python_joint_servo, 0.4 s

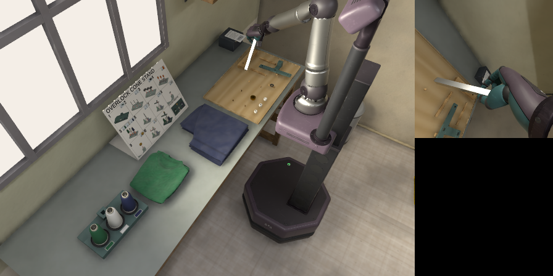R joints 32 14 2 117 11 6 -49, 475 -245 238, 0 -40 -92, 100 0 0, 3, tips 15 34 124, 16 60 125, 6 45 63, -10 43 56, -22 42 51. Torso joints 710. Base. Camera -126 1161 1363, 33 -51 -79, -84 -54 1
arm.servo_j([0.555, 0.244, 0.029, 2.048, 0.195, 0.098, -0.854])
arm.gripper.move(0.003)
arm.move_thumb(0.015, 0.034, 0.124)
arm.move_index(0.016, 0.060, 0.125)
arm.move_middle(0.006, 0.045, 0.063)
arm.move_ring(-0.010, 0.043, 0.056)
arm.move_little(-0.022, 0.042, 0.051)
torso.move(0.710)
base.move(0.000, 0.000, 0.000)

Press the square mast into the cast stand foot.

arm.servo_j([-0.164, 0.233, -0.637, 2.106, 0.006, 0.046, -0.585])
arm.gripper.move(0.000)
arm.move_thumb(0.017, 0.050, 0.118)
arm.move_index(0.019, 0.045, 0.120)
arm.move_little(-0.021, 0.041, 0.051)
